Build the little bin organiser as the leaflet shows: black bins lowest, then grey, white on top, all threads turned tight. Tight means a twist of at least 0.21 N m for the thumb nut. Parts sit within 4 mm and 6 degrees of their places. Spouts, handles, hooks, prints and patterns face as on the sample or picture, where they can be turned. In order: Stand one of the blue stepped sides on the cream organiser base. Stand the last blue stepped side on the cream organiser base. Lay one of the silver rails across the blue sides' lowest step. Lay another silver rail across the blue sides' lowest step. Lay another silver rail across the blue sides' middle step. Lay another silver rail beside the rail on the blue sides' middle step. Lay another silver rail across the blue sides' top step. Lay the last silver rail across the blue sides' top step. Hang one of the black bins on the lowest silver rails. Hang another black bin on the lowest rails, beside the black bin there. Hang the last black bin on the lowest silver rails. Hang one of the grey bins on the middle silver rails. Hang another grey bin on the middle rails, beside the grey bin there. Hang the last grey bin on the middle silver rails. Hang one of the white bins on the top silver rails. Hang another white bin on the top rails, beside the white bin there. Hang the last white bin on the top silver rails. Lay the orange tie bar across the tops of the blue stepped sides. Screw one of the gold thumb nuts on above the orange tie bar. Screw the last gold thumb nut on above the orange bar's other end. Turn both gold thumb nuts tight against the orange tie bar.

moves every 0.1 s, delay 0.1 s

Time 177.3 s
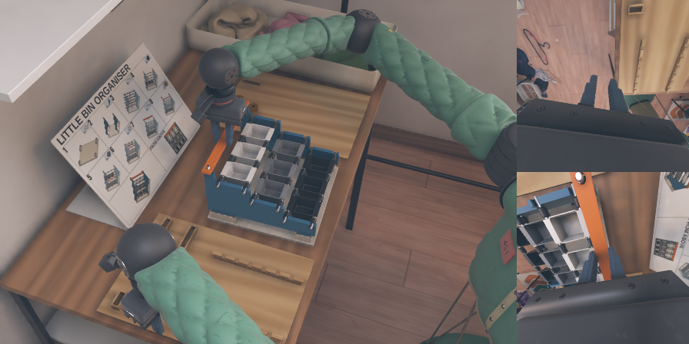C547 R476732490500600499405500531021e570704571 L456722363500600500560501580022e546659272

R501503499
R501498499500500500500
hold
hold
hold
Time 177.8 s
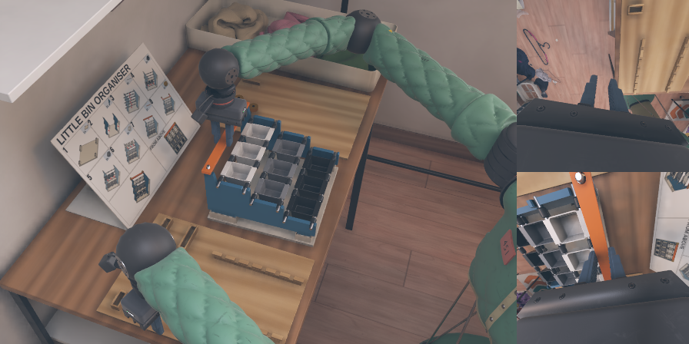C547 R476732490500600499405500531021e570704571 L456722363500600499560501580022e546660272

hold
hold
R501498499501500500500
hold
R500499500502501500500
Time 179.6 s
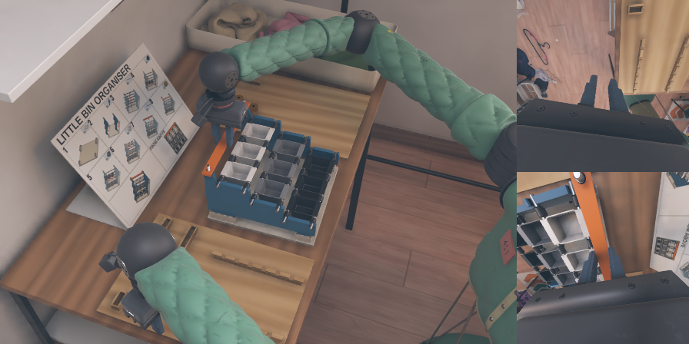C547 R476733490500600502405500532021e569704570 L456722363500600500560501580022e546659272

R501500499499500501515
hold
hold
hold
R501495499499500500500
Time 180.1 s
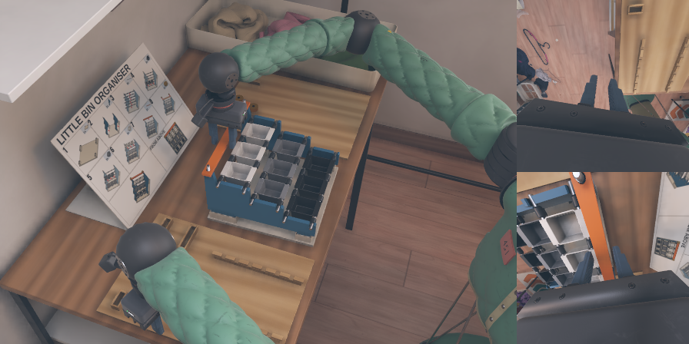C547 R476734490500600501405499532036e570704571 L456722363500600499560501580022e546659272

R502486500499499500500
R502479504500496500500
R504478512500490500500
R506483520500484500500
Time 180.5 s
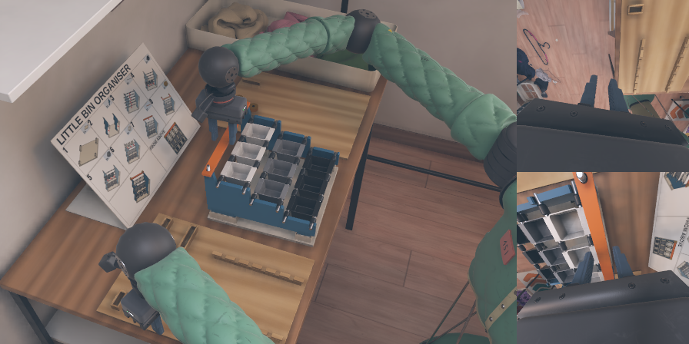C547 R476728491500600501404500528036e571703571 L456722363500600500560501580022e546659272

R507487525500481500500
R507490526500480500500
R507492525500481500500e511501507
R507494526500481500500e513500508
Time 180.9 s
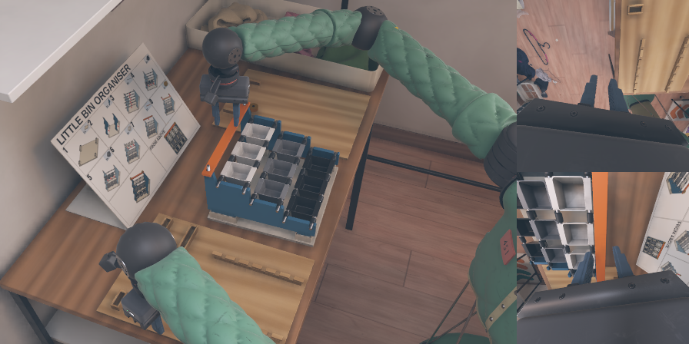C547 R479724502500600500400500501036e577703575 L456722363500600499560501580022e546659272

R507495525501481500500
R507496525501480500510
R507497525500480500500
R507498525500481500500
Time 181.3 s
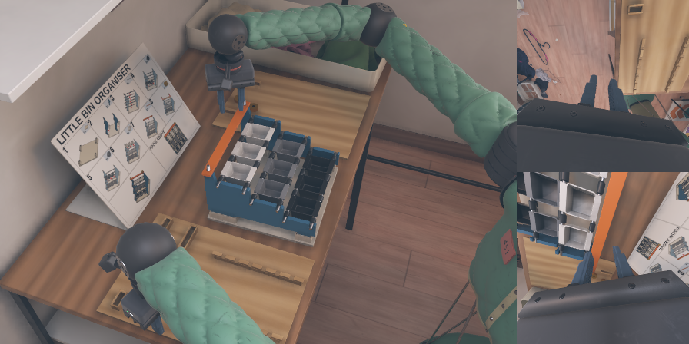C547 R481723513500600501404500473039e584704579 L456722363500600500560501580022e546659272

R507498525500481500500
R507499525500481500500
R507500526500480500500
R507501525501480500500
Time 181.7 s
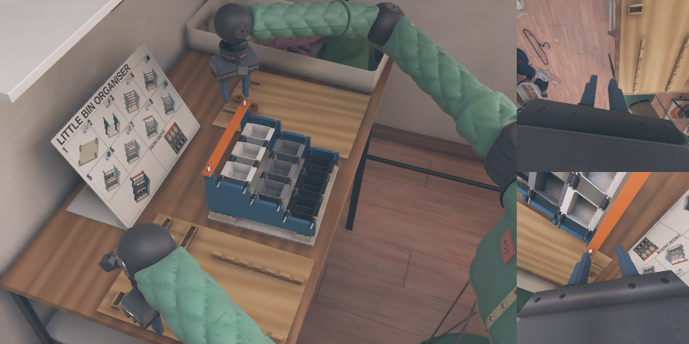C547 R484723524500600500415500447046e590706583 L456722363500600500560501580022e546659272

R507501525501481500500
R506502525500481500500
R507503526500481500500
R507504525500481500500e510501504
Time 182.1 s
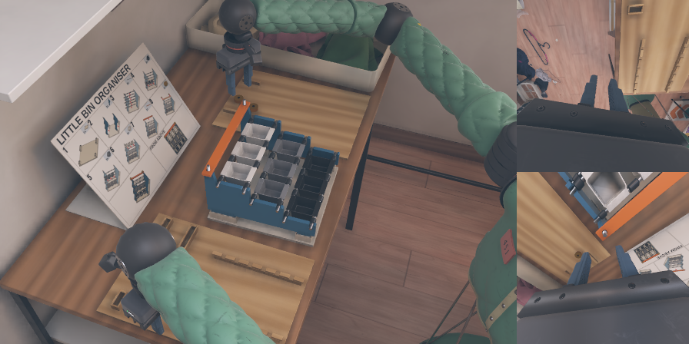C547 R486724535500600500433500425046e597707586 L456722363500600500560501580022e546659272

R507506525500480500500
R507506525500480501500
R507508524500481501500
R507510526501481500500
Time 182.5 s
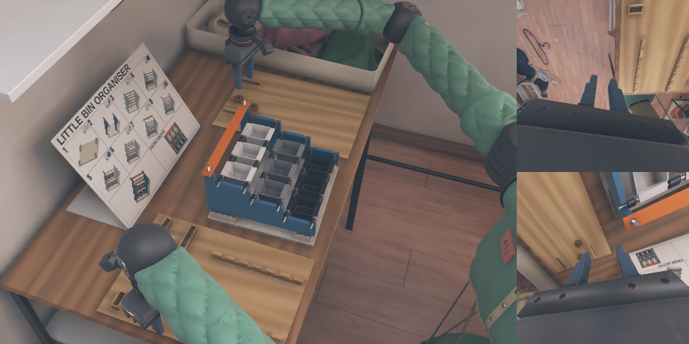C547 R488728546499600500457499410046e604708588 L456722363500600500560501580022e546660272

R507512525501481500500
R507513526500480500500
R507516525500481500500
R507521525500481500500
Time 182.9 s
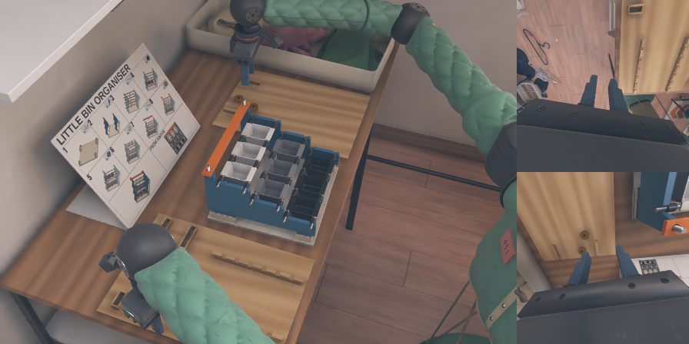C547 R491734557499600499484499401046e610711591 L456722363500600500560501580022e546660272

R507528525500481500500
R506533523500482500500
R505539519501485500500
R504538512501490501500
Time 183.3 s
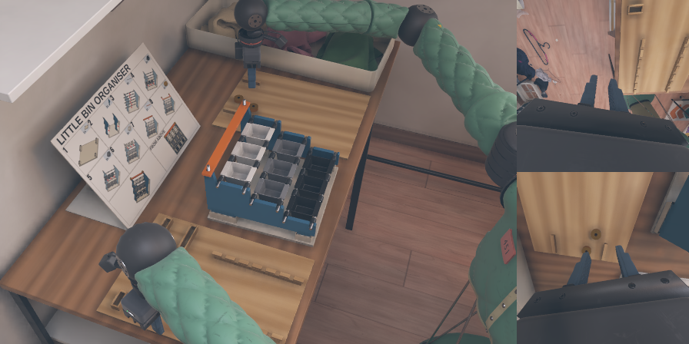C547 R493747568500600499511499401046e616714592 L456722363500600500560501580022e546660272

R503532506500495501500
R502524502500498500500
R501517499
R500511499
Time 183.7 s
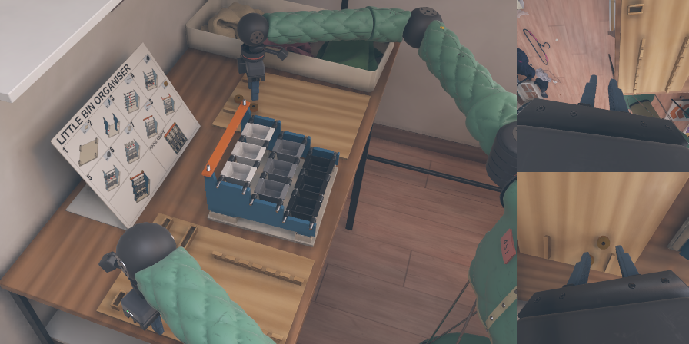C547 R494760570500600500518500402046e618716593 L456722363500600499560501580022e546660272

R501505499
R501500499
hold
hold
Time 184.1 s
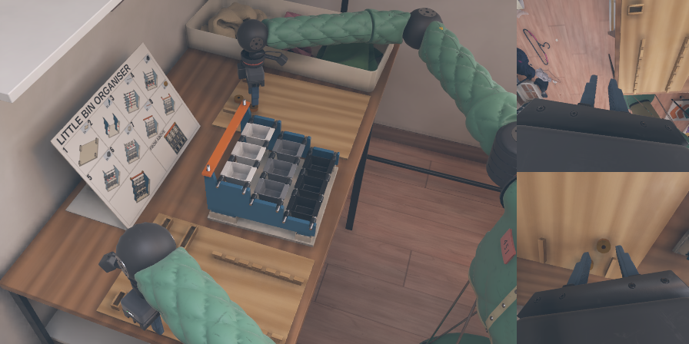C547 R494763570500600500518500402046e619716593 L456722363500600499560501580022e546660272

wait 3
R501505498
R500512498
R500517498e492501499
R500518499e493501499
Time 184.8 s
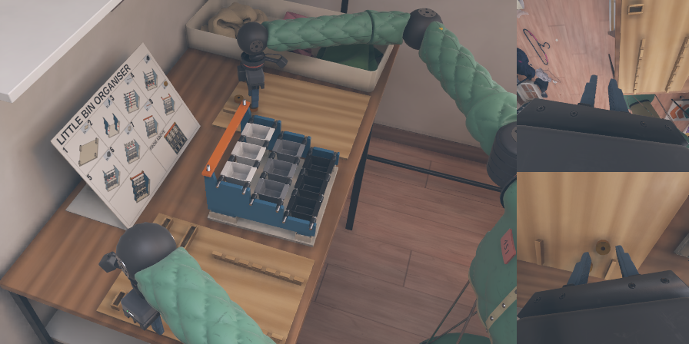C547 R493767570500600500518500402046e618716593 L456722363500600500560501580022e546659272

R501515499
R502510499
R501504499
hold
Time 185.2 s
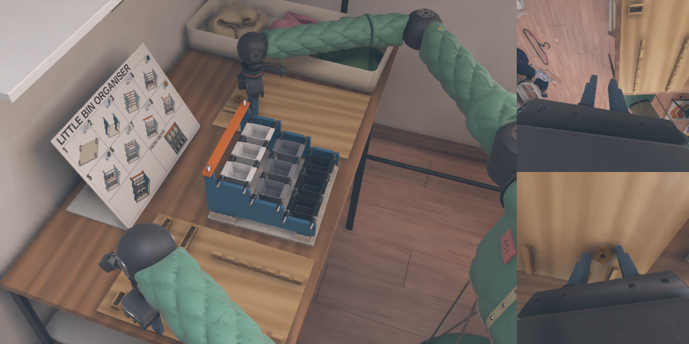C547 R493773570500600500518500402046e619717593 L456722363500600499560501580022e546659272

hold
R501498499501500500476
hold
hold
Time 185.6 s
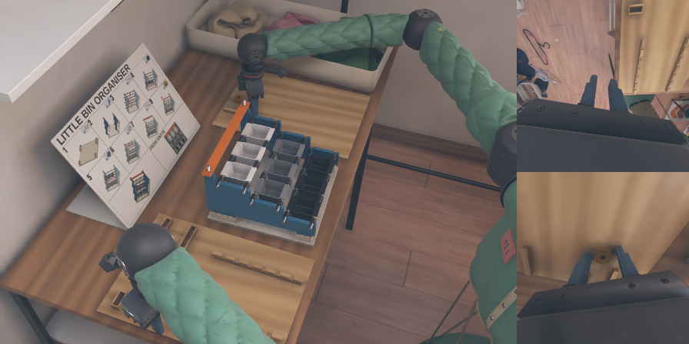C547 R493773570500600500518500402029e618717593 L456722363500600499560501580022e546660272

hold
hold
hold
R501488499e493505499
R501476498500499500500
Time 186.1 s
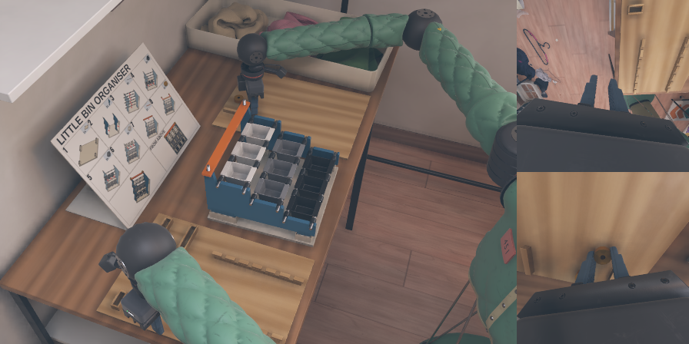C547 R493773570500600500518500402027e618717593 L456722363500600499560501580022e546660272

R500461495500498500500
R499451491500496500500
R498447485500492500500
R497448479500488500500
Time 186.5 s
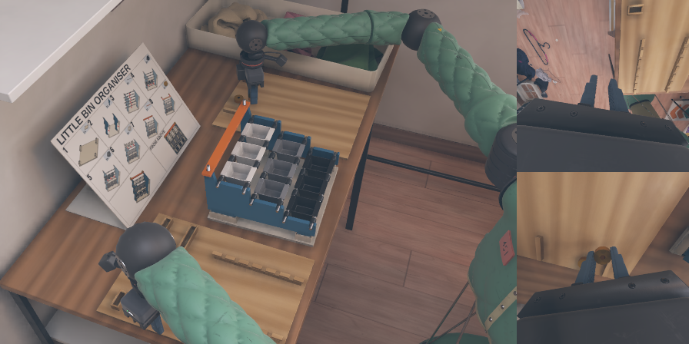C547 R493757568500600500522500403027e616716592 L456722363500600500560501580022e546660272

R495451473500485500500
R494455468500483500500
R494460465500482500500e471490491
R494466464500481500500
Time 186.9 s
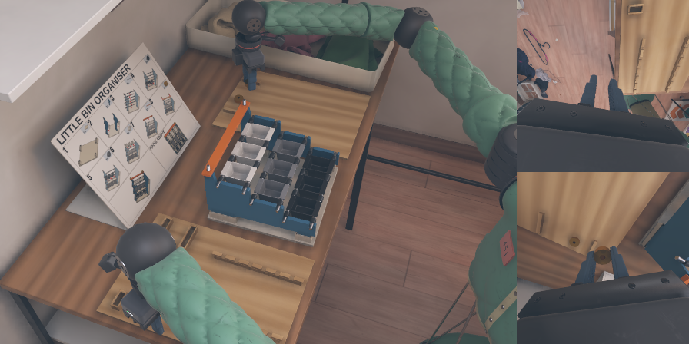C547 R490738556499600500543500410027e608712590 L456722363500600499560501580022e546661272

R493469465500480500500
R493474465500481500500
R493477465500481500500
R494480465500481500500
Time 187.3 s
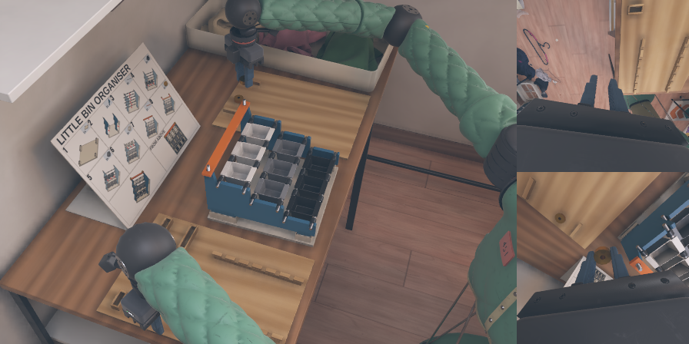C547 R487726542500600500566500425027e598709586 L456722363500600499560501580022e546661272

R494481464500480500500
R494482465500481500500
R494484465500481500500e473492487
R494486466500481500500
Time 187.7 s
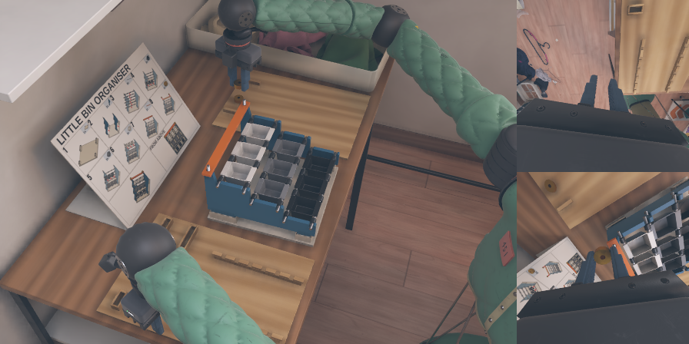C547 R484719527500600500585500447027e589707582 L456722363500600499560501580022e546660272

R494487466500481500500
R494488464499481500500
R494490465499482500500
R494491465500481500500e476489485
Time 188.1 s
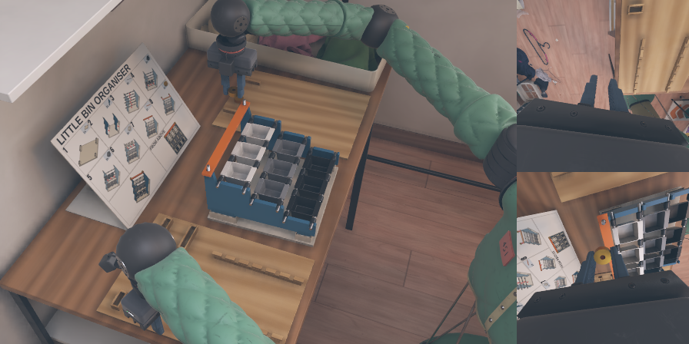C547 R481715513500600499596500472027e580704577 L456722363500600499560501580022e546660272

R493491464500480500500e477483484
R494491464500481501500e476486483
R494494465500481501500e475491482
R494495465500481500500e477487482
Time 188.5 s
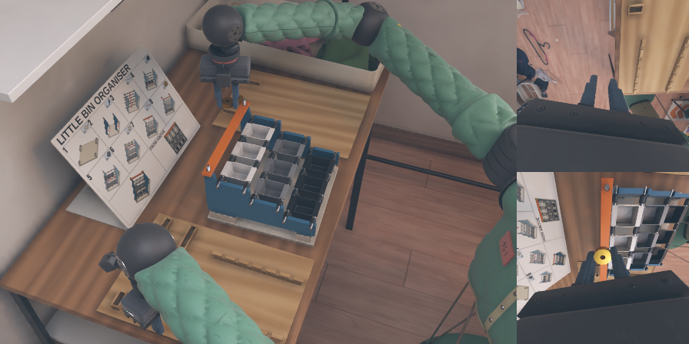C547 R478712499500600500600500500027e572698571 L456722363500600499560501580022e546660272

R494496466500481500500e478487482
R494496465500481500500e476493481
R494498466500481500500e475497480
R494500466500481500500
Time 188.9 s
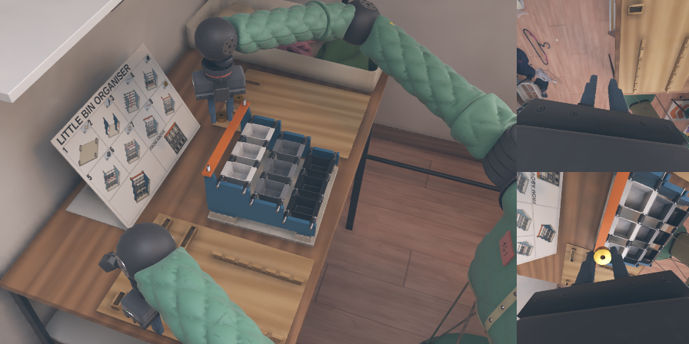C547 R475712484500600500596500528027e564694565 L456722363500600499560501580022e546660272

R494502464500481501500
R494505465499481501500
R494509468499483500500
R495512471500485500500e479503481
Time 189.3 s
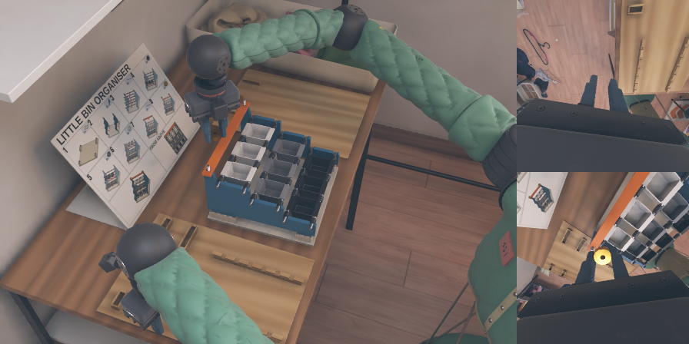C547 R472714471500600499585500553027e556694557 L456722363500600500560501580022e546660272

R497516479500489500500
R500516488500493501500
R501516495
R501512498
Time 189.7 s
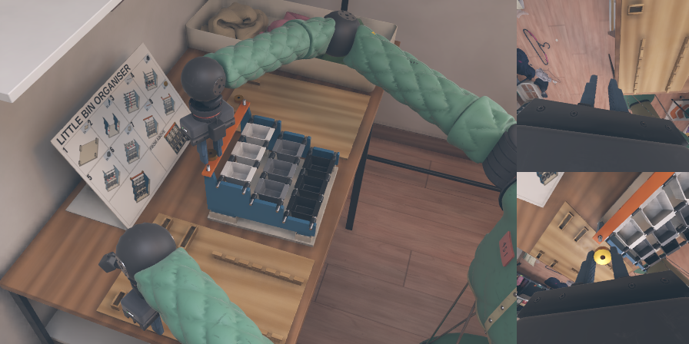C547 R471721463500600499576500565027e553696555 L456722363500600500560501580022e546660272

R501506499
R501501499
hold
hold
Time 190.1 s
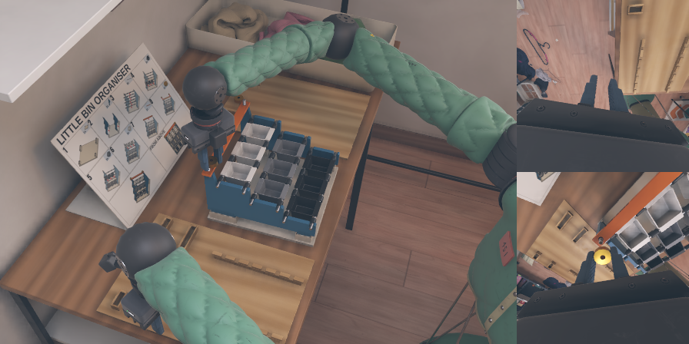C547 R471724463500600499576501565027e553698555 L456722363500600500560501580022e546660272

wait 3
R500498500
R499499502
R498500503
R498501503501500499500
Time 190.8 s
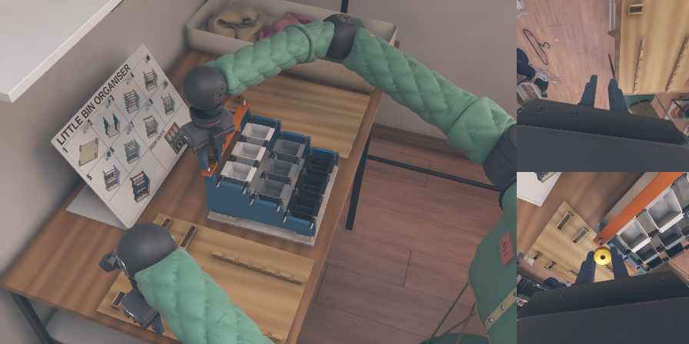C547 R470724464500600499576501564027e553698556 L456722363500600500560501580022e546660272

R498501503
R497500503
R498500503
R500502501
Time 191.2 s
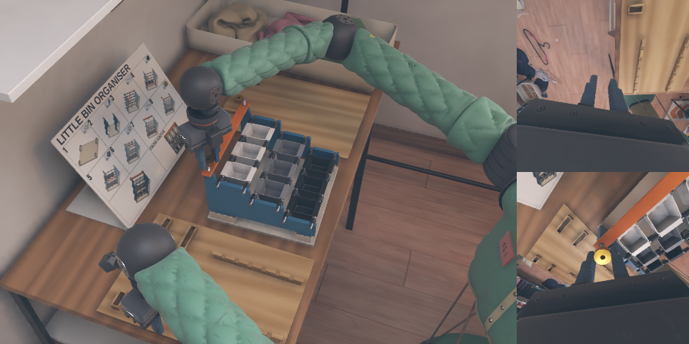C547 R469725466501600500576499565027e553698555 L456722363500600499560501580022e546660272

R501503500
R501504499
R501504499
R501504499
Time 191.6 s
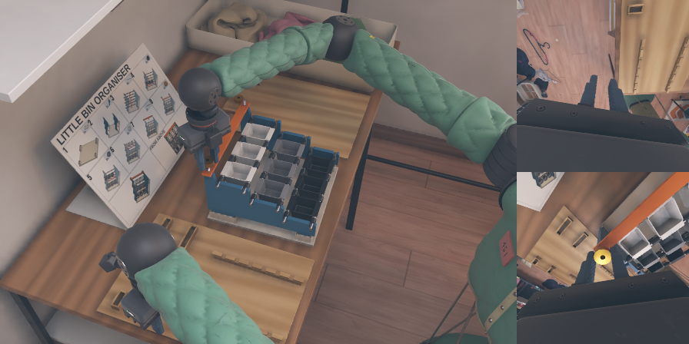C547 R469727466501600500576499565027e553699556 L456722363500600499560501580022e546660272

R501504499
R501504499
R501503499
hold
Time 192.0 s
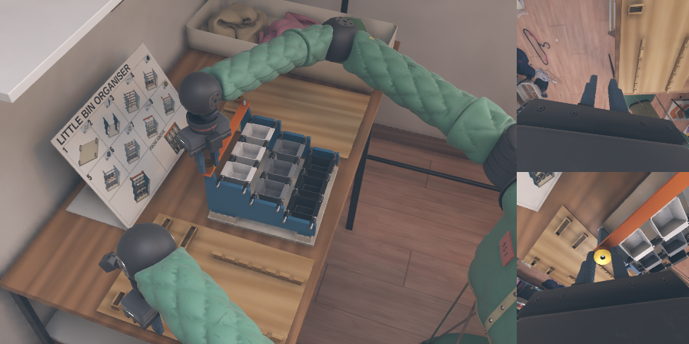C547 R469729466501600500576499565027e553700556 L456722363500600499560501580022e546660272

hold
R501498499
hold
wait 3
R501499499500500500513 L502492504500497500500
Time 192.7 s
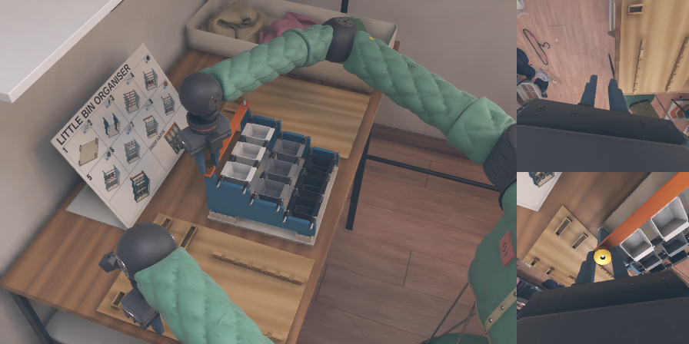C547 R469729466501600500576499565027e553700556 L456722363500600499560501580022e546660272

R501497499 L503486510500493500500
R501490500 L504484519500488500500
R502481503 L505486525500484500500
R504477518500501500500 L505488529500481500500
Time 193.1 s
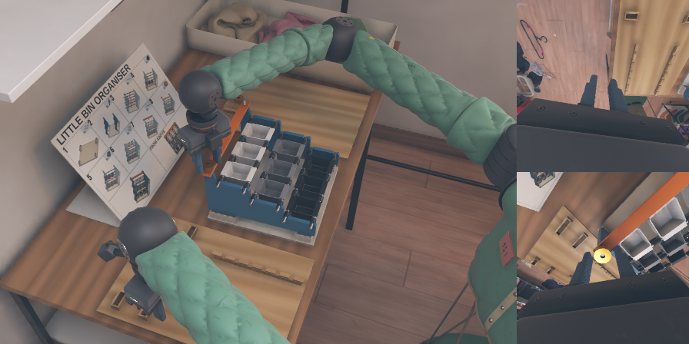C547 R469726466501600500576499565040e553699556 L457717370500600499547501588022e545656278

R506478534500502500500 L505490530500480500500
R507484547e521499518 L506491531500480500500e490491530
R508492553500502500500e524502521 L506491531500480501500e491490530
R508499553500502500500e524506521 L505493530501481501500e491493530
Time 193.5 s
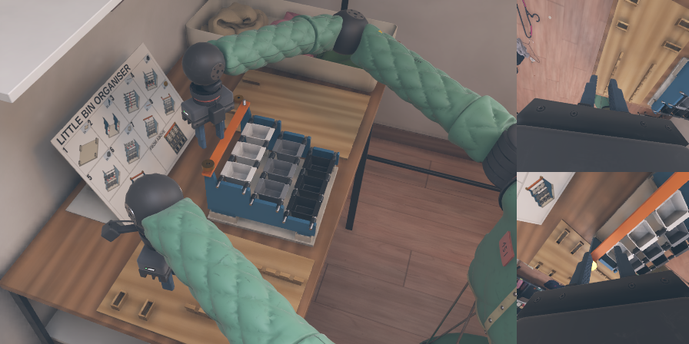C547 R471720485501600500578500563040e563698564 L459713383500600499519501598022e543650288

R508502553501502500506e525508520 L505495530501481500524
R507504553501502500500 L504495530500480500500
R507506554501503500500 L505494531500480500500
R508508553 L505495531500480500500
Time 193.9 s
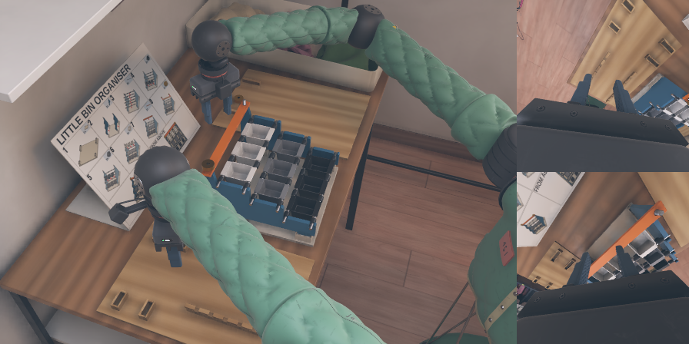C547 R473723507501600500580499560046e575702574 L460712397500600499490501600046e542645299

R508509552500502500500e524508515 L505496530501480500500
R508510553500502501500 L505496530501480500500
R508511552500502501500 L506496529500481500500
R508514551501502500500 L505496530500481500500
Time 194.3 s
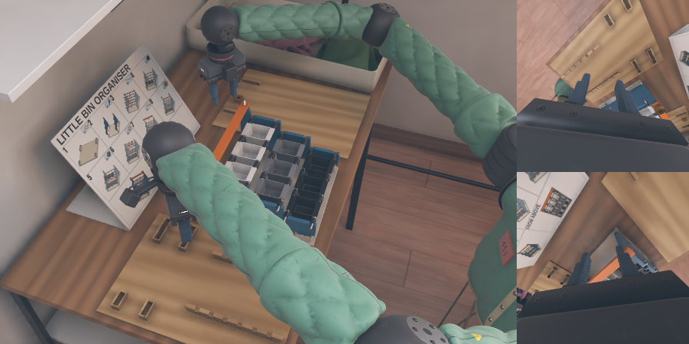C547 R476728530500600500582500558046e587705581 L462711410500600500462501593046e540642310

R507515551501502500500 L505497530500480500500
R507516550500502500500e519507509 L505498530500480501500
R508518551500503500500 L505498531500480501500
R508519550 L505497531501480500500
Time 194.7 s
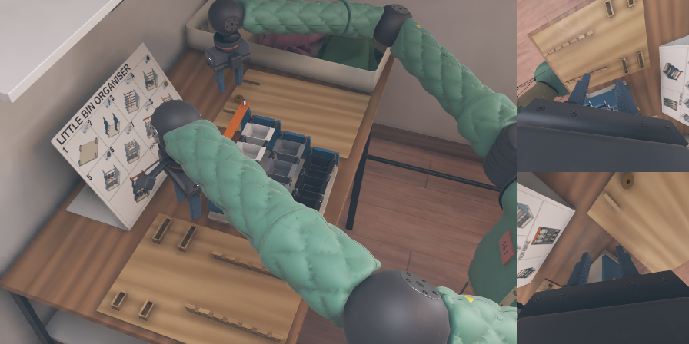C547 R479735552501600500584500555046e597708586 L464710424500600499437501578046e540638322

R507522548501502500500 L505498530501480500500
R506525545501502500500 L505499530500481500500e498501540
R507527543 L505499530500481500500
R506530538500502500500e507506502 L506499530500480500500
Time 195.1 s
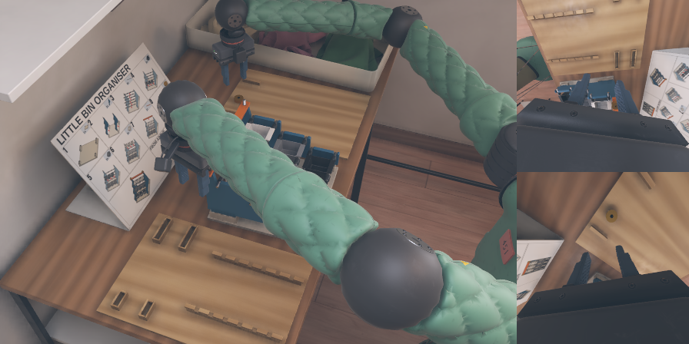C547 R481747572501600500585499553046e605712589 L465710437501600500418501557046e541636335

R505530529 L505500529500480501500
R503526516 L505501529500481501500
R502522507 L505501530501480500500
R501516501 L505502531501480500500
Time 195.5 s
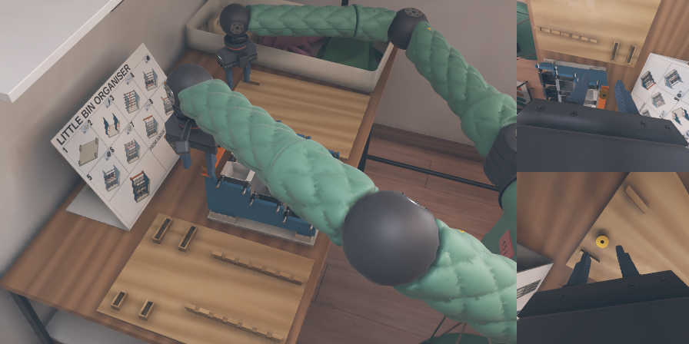C547 R482759581501600500586499552046e608714590 L467711450500600500405500531046e542635348

R501512500 L505504530500481500500
R501506499 L506506529500482500500
L505508525500483501500
L504511519500487501500
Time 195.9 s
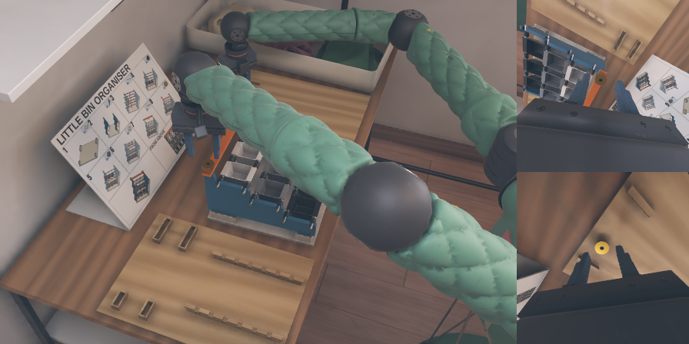C547 R482763581501600500586499552046e608715590 L468714462500600500400500505046e543636360

L503513512500491500500
L502514505
L501512500
L501506498
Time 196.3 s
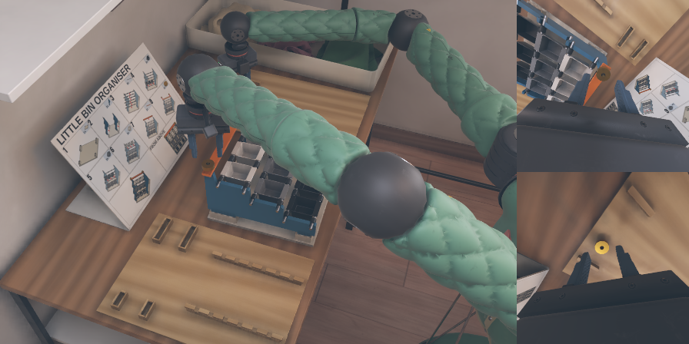C547 R482763581501600500586499552046e608715590 L469720466500600499400500497046e542638364

hold
hold
hold
L501499499
hold
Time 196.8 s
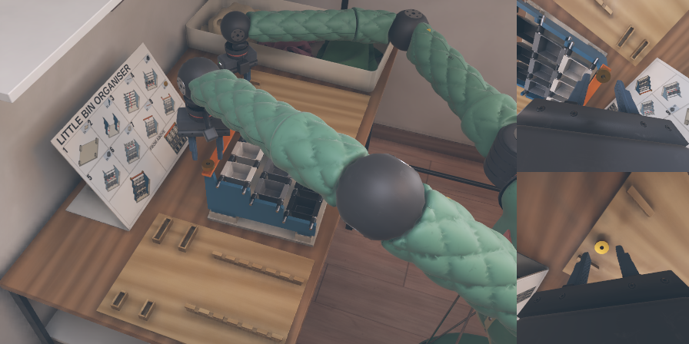C547 R482763581501600500586499552046e608715590 L469721466500600499400500497046e542638364

hold
L501499499
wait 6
R501504498500500501500 L501507499501499501500
R500512497 L501516499e492512510
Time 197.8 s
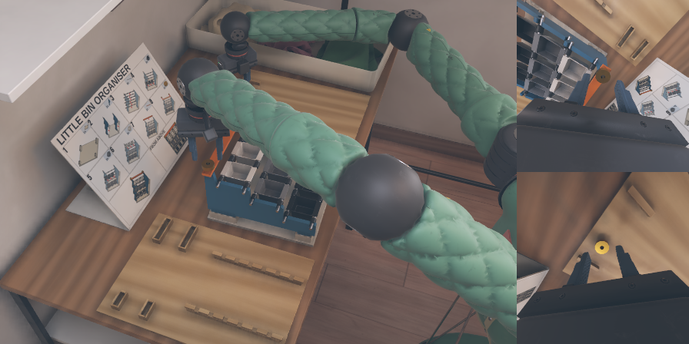C547 R482763581501600500586500552046e608715590 L468721466500600500400500497046e542639364

R500518497 L501519499e492514511
R500519497 L501516499
R501516498 L501509499
R501510499
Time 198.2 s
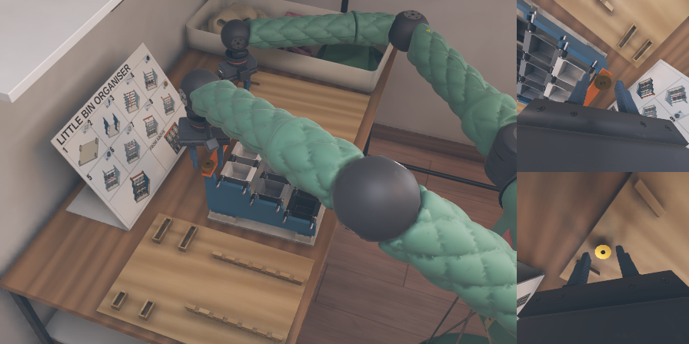C547 R482771580500600500586500552046e609717590 L468729466500600500400500496046e541640365

R502504499
hold
hold
R500498499501500501476 L501499499500500500476
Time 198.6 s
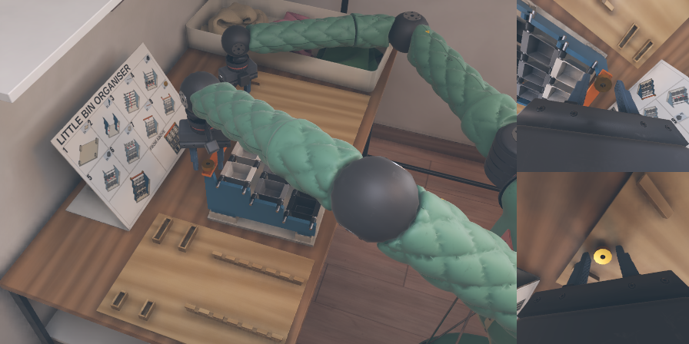C547 R482773580500600500586500552046e609717590 L469729466500600500400500496046e541640365

L501499499
R501498499500500500500
hold
hold
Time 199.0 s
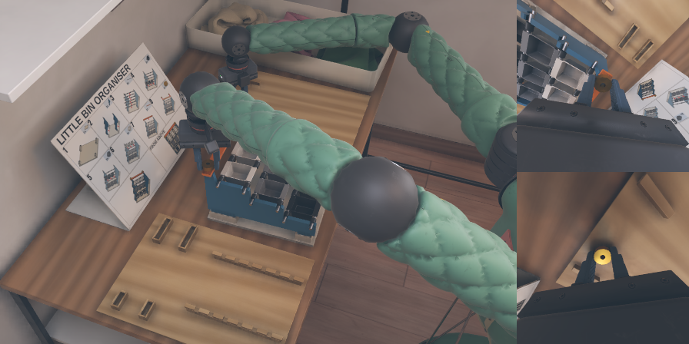C547 R482773580500600500586500552027e609717590 L468729466500600500400500496028e541640365

R501497499500500500495
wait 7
L502497498
hold
hold
L501497499
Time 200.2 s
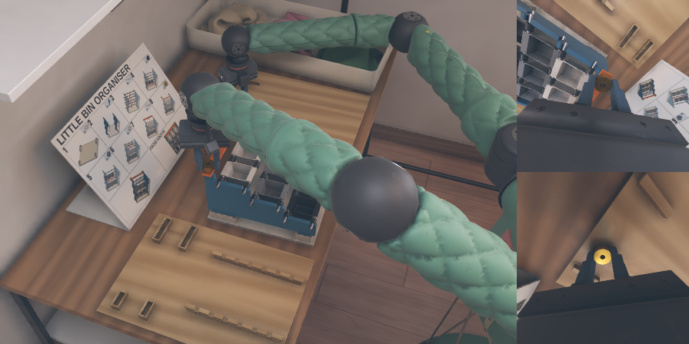C547 R482773580500600500586500552027e609717590 L469729466500600500400500496027e541640364

hold
R501496499
R501489499
R501479496
R503468488500501500500
R504460479500502500500
